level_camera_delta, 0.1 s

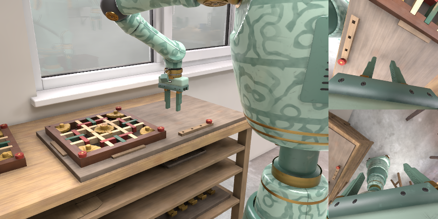R 540 133 1033, 0 100 0, 100 0 -2, 110. L 32 355 1055, -1 100 0, -80 -1 60, 39. Base. Camera 438, 0 33 94, 100 1 0

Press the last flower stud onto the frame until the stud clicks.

R500500500 L559500482499492499500 B500500500
